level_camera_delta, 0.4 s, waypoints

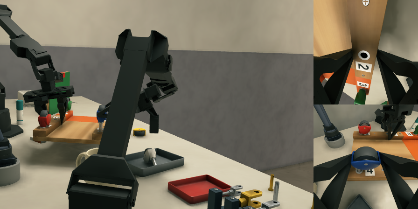R -141 221 1062, -89 45 7, 3 -8 100, 47. L -306 280 1177, 19 97 14, -98 19 4, 38. Camera 1190, 1 18 98, 100 -5 0

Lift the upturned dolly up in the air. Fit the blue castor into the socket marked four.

R500506499501500500499 L500500500500500500496
